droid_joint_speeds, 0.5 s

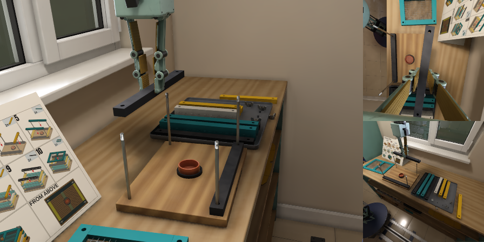R joints 0 31 116 -2 33 -115, 702 -10 261, 1 -2 -100, 90 43 0, 29. Torso joints 252. Base. Camera -1 492 492, 71 -60 -37, -66 -75 -5

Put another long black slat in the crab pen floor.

[-0.08, 0.04, 0.07, 0.00, -0.11, -0.11, 0.93, 0.000, 0.000, 0.000, 0.000]
